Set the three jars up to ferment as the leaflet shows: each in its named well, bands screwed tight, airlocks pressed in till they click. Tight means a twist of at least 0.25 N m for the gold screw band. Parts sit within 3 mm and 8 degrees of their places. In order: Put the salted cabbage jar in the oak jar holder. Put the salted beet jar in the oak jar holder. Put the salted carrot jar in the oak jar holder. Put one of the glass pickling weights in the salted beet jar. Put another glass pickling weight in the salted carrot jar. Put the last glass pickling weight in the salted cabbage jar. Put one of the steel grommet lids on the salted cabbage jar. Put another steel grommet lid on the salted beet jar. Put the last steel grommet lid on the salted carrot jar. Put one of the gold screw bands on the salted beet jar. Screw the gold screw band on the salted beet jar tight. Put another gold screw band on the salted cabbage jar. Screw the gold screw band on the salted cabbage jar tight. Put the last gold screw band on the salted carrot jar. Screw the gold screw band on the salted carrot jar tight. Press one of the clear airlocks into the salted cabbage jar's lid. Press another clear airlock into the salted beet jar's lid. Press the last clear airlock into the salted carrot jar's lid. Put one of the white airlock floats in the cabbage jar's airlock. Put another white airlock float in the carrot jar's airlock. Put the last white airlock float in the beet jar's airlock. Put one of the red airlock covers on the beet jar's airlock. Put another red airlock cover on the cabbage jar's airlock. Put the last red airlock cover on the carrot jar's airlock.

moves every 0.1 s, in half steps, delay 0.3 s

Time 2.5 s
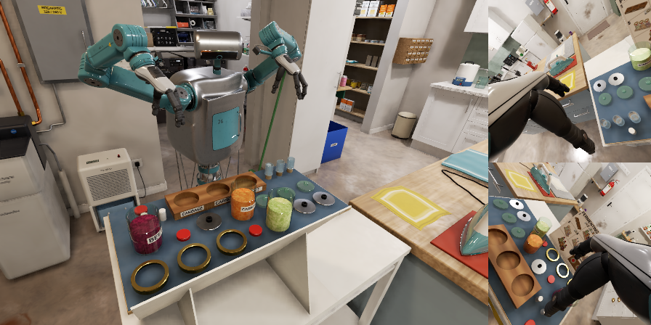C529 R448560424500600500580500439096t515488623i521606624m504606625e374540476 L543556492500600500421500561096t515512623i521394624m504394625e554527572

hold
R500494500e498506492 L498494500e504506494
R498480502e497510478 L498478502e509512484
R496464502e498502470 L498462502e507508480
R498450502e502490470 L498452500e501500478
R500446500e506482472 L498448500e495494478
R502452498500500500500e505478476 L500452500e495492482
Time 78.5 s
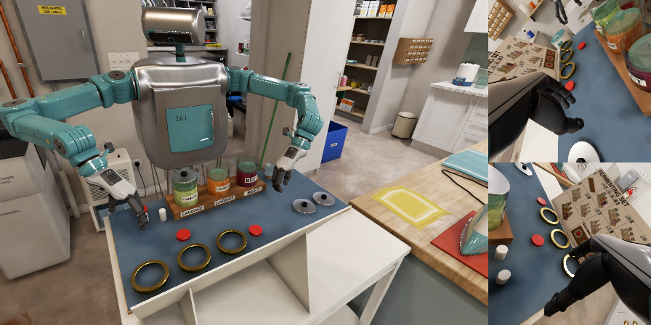C529 R429613378500600500591500458096t515488623i521601626m504606625e344565423 L543620427500600500561500580032t515477625i521430626m504429625e559564515

L544538501500486498500
L520522499500490498500
hold
hold
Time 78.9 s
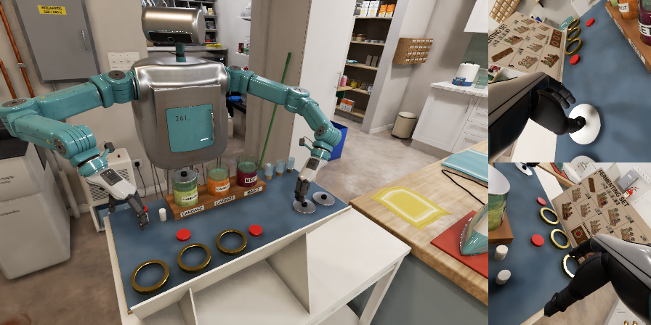C529 R429613378500600500591500458096t515488623i521601626m504606625e344565423 L558628428499600500553500585032t515477625i521430626m504429625e558568515

hold
hold
L500510500
L500522502
L500524502
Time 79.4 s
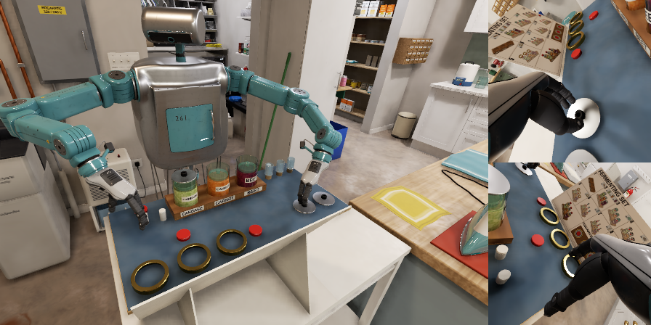C529 R429613378500600500591500458096t515488623i521601626m504606625e344565423 L559630428500600500550500587032t515477625i521430626m504429625e558569515

L500518500
L500510498
hold
hold
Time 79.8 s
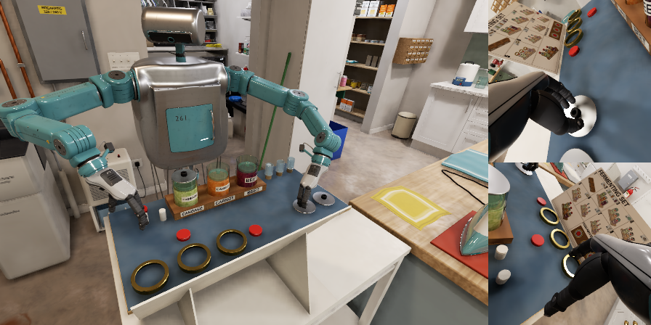C529 R429613378500600500591500458096t515488623i521601626m504606625e344565423 L559634428500600500550500587032t515477625i521430626m504429625e557571515

hold
Lt500494500i500506500m500504501
hold
Lt500494500i500506500m500505500
Lt500495500i500506500m500506500
Lt500496500i500506500m500506500
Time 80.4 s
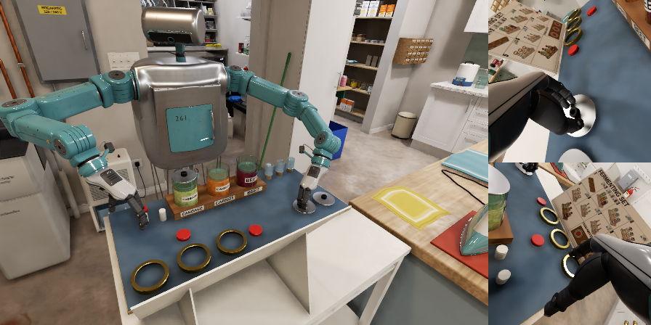C529 R429613378500600500591500458096t515488623i521601626m504606625e344565423 L559635428500600500550500587028t515475625i521432626m504431626e557572515

Lt500496500i500507500m500506500
Lt500495500i500507500m500506500
Lt500500499i500501499m500506499
Lt500494498i499505498m500502499
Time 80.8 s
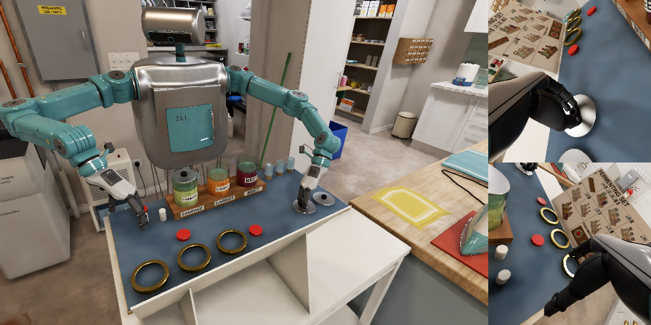C529 R429613378500600500591500458096t515488623i521601626m504606625e344565423 L559635428500600500550500587016t515469625i521439626m504437626e557572515

Lt501487496i499508497m500503498
Lt501486496m500502498
hold
L498492502
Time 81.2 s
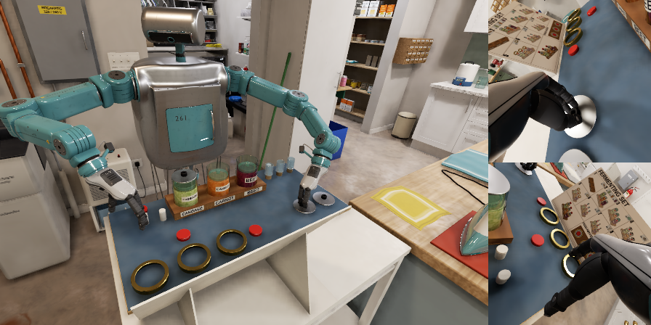C529 R429613378500600500591500458096t515488623i521601626m504606625e344565423 L559635428500600500550500587013t515469625i521442626m504441626e557572515

L496476504t501489497i499508497
L481452509500502500500m501504498
L461430520
L442420529t502487496i499509497e525450546
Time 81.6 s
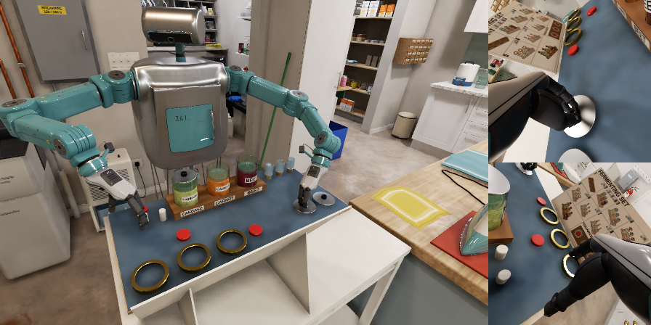C529 R429613378500600500591500458096t515488623i521601626m504606625e344565423 L559634428500600500550500587011t515467624i521442626m504440625e557571515

L432420534500502500500t502486495m500504498
L428426536t502484495i499510496m500505498
L424430538500502502500i499511496
L422434539
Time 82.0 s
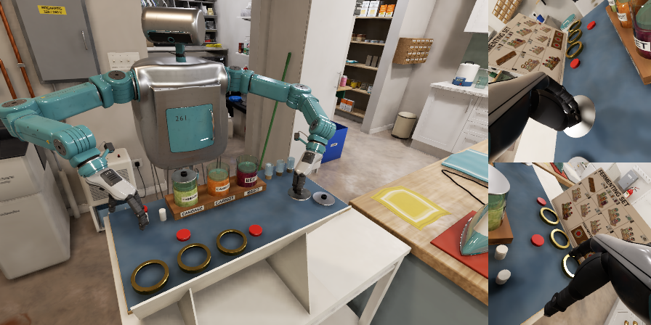C529 R429613378500600500591500458096t515488623i521601626m504606625e344565423 L552621432501600500550500586011t515467624i521442626m504440625e562564522

L420436539502502502500
L418442539e503466518
L413448541e501464514
L411464545500502500500
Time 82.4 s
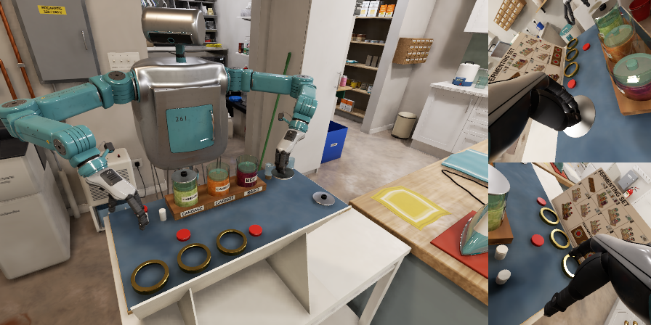C529 R429613378500600500591500458096t515488623i521601626m504606625e344565423 L536606440501600499551500586010t515467624i521442626m504440625e564556530

L409484545500504500500
L426508536
L457530520502502502500
L483534509
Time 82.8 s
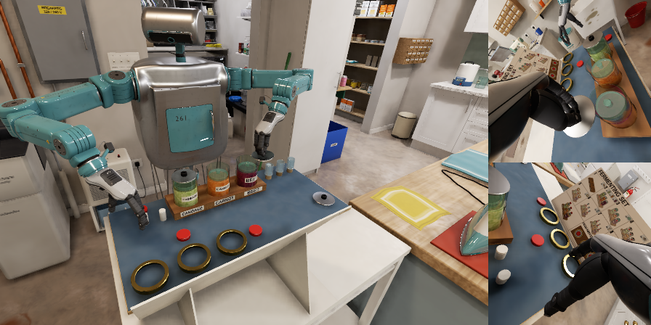C529 R429613378500600500591500458096t515488623i521601626m504606625e344565423 L515595451501600499553500585010t515467624i521442626m504440625e565549533

L496518504
hold
hold
L498506498
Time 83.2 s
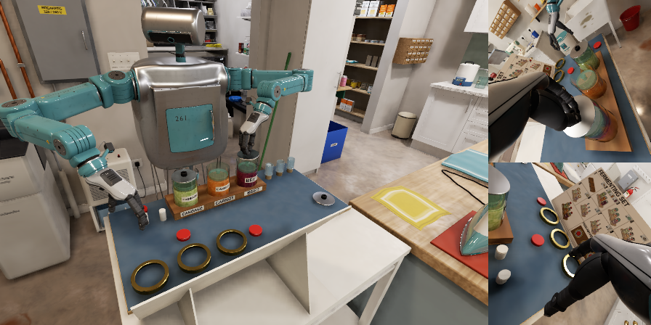C529 R429613378500600500591500458096t515488623i521601626m504606625e344565423 L507600455500600500554500584010t515467624i521442626m504440625e565551532

L496512498
L498520500
L498524500
L500516500
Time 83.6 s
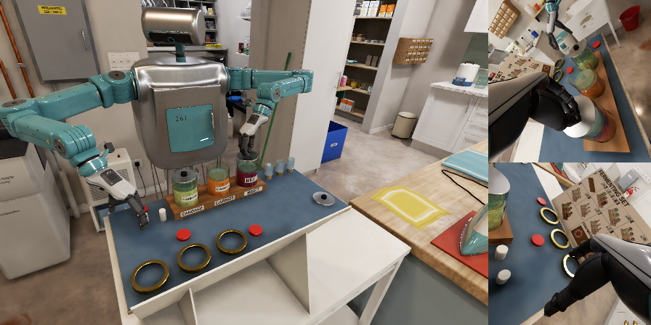C529 R429613378500600500591500458096t515488623i521601626m504606625e344565423 L507601455500600500554500584010t515467624i521442626m504440625e565551532

hold
hold
hold
Lt501492498i500506498m500503499
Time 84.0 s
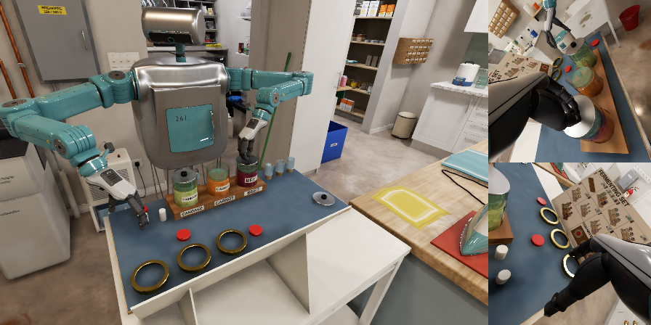C529 R429613378500600500591500458096t515488623i521601626m504606625e344565423 L507605455500600500554500584010t515467624i521442626m504440625e565553531

L500498500t500501500i500501500m500501500
Li500499500m500499500
L500496500t500501500i500498500m500498500
L500486500t500501500i500497500m500497500
L504474500t500502500i500497500m500497500
L526468496500496500500t500508500i500490500m500492500
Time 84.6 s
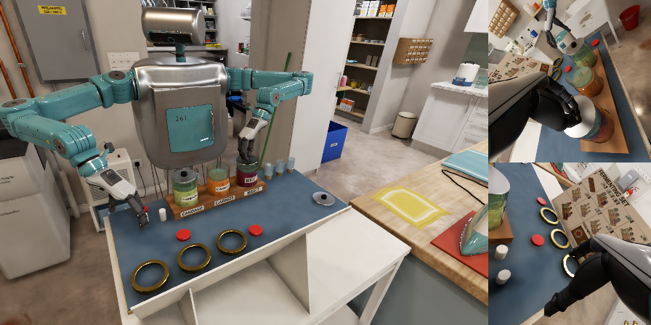C529 R429613378500600500591500458096t515488623i521601626m504606625e344565423 L507604455500600500554500584014t515469624i521441626m504440625e565553532

L555470489500492500500i500490500m500492500
L581492485500490500500e504498528
L597516482500492500500m501497500e504506528
L603532482500492500500
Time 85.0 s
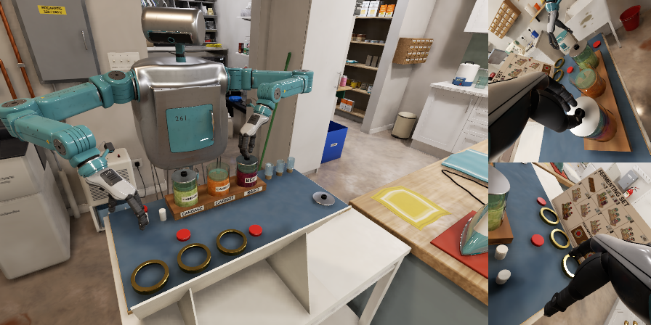C529 R429613378500600500591500458096t515488623i521601626m504606625e344565423 L510599454500600500552500585025t515473624i521434626m503433625e565551534

L603538482500492500500i500500499
L601542482500494500500
L599544482498494498500
L599546482498494498500
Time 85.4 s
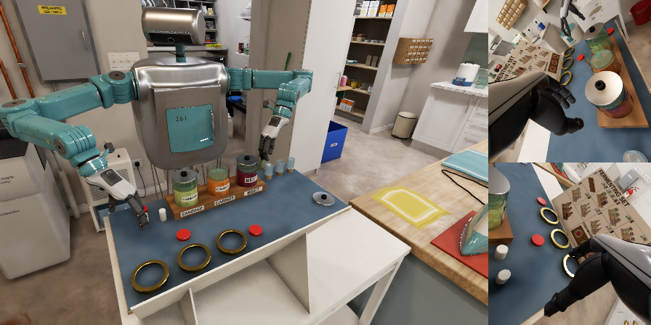C529 R429613378500600500591500458096t515488623i521601626m504606625e344565423 L528602451500600500547500588033t515477624i521429626m504429625e566553538

L597548482500494498500
L595550482500494498500
L595552482500494500500e494518466
L595554482500492500500e490524459
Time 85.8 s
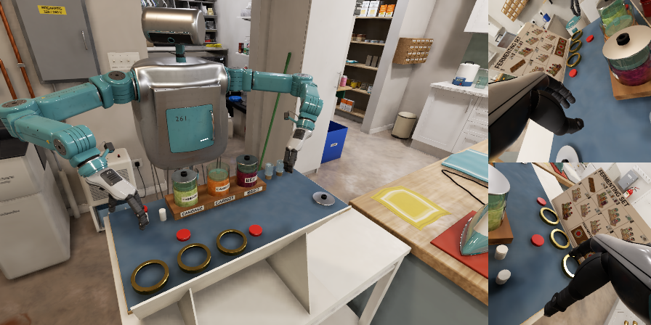C529 R429613378500600500591500458096t515488623i521601626m504606625e344565423 L549611446499600500543500590033t515477624i521429625m504429625e566558538

L589556483498492498500e489530455
L567550488498492498500
L543538492500492498500
L520520497
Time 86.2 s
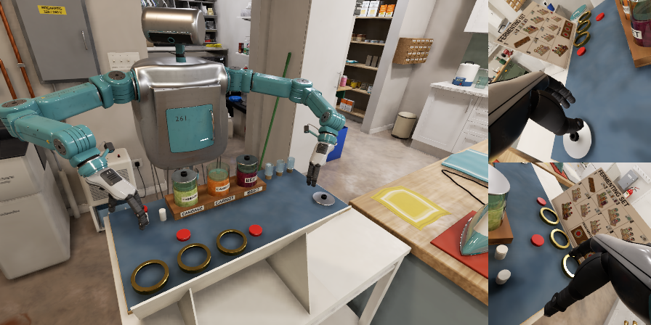C529 R429613378500600500591500458096t515488623i521601626m504606625e344565423 L572623442499600500538500592033t515477624i521429625m504429625e563565529

hold
hold
hold
L502512498
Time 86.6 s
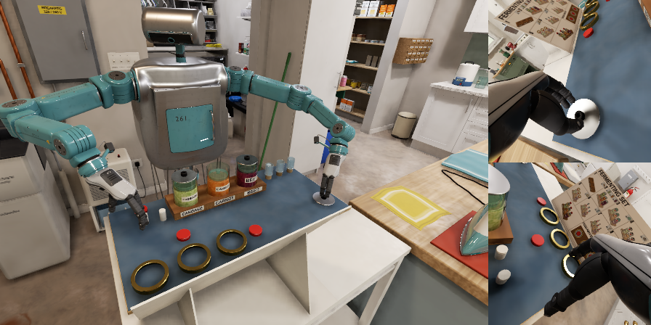C529 R429613378500600500591500458096t515488623i521601626m504606625e344565423 L580630440499600500535500594033t515477624i521429625m504429625e562568525

L502522498
L500524500
L500518500
L500510500
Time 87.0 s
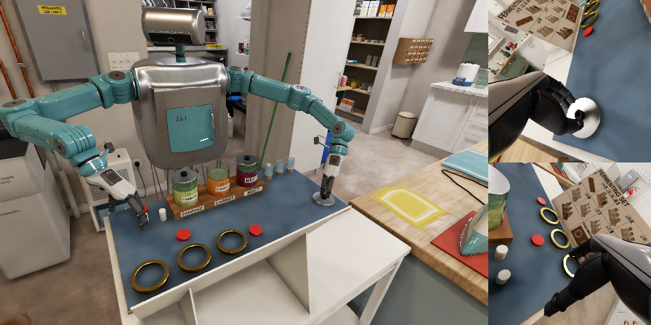C529 R429613378500600500591500458096t515488623i521601626m504606625e344565423 L580631440500600500534500594033t515477624i521429625m504429625e562568525

hold
hold
hold
Lt501495500i500504500m500505500
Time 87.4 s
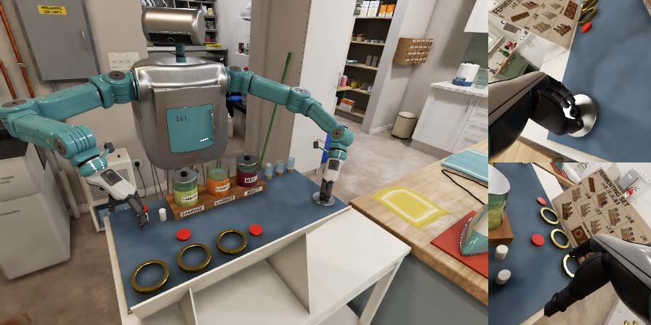C529 R429613378500600500591500458096t515488623i521601626m504606625e344565423 L580635440500600500534500594033t515477624i521429625m504429625e561570524

hold
Lt500495500m500505500
Lt500496500i500504500m500505500
Lt500496500m500505500
Lt500496500i500504500m500505500
